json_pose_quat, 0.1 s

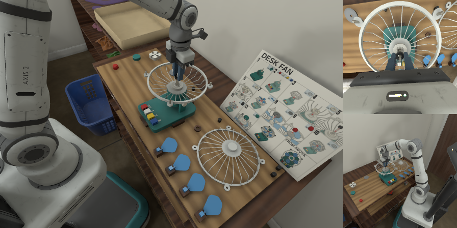R 543 -147 208, 0 0 -100, -39 -92 0, 22. Base. Camera 54 -438 674, 53 34 -78, 57 -82 3
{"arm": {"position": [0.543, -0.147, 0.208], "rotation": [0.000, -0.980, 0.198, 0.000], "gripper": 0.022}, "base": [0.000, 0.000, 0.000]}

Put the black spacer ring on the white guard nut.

{"arm": {"position": [0.543, -0.147, 0.199], "gripper": 0.015}, "base": [0.000, 0.000, -0.001]}
